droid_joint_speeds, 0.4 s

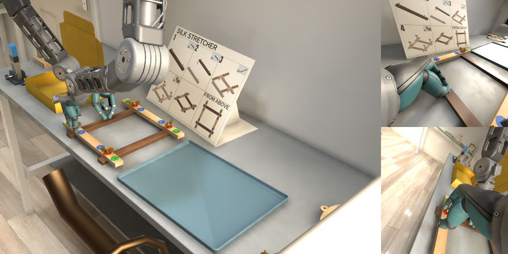R joints -19 32 -90 99 -27 -32 10, -123 18 852, 0 0 -100, -3 100 0, 19, tips 15 21 124, 15 66 124, 6 43 74, -10 40 66. L joints -51 22 -28 89 -26 16 61, 16 66 824, -12 -62 -78, -98 18 0, 0, tips 20 -37 123, 17 -53 122, 7 -44 73, -10 -41 65. Torso joints 688. Base. Camera -457 -1268 1599, 45 73 -51, 85 -52 0

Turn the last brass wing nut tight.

[0.16, -0.03, -0.03, 0.04, 0.24, -0.05, -0.11, 0.78, 0.000, 0.000, 0.000, 0.000, 0.009, 0.001, 0.000, 0.000, 0.000, 0.000, 0.000, 0.000, 0.00, 0.00, 0.00, 0.00, 0.00, 0.00, 0.00, 0.93, 0.000, 0.000, 0.000, 0.000, 0.000, 0.000, 0.000, 0.000, 0.000, 0.000, 0.000, 0.000, 0.000, 0.000, 0.000, 0.000]
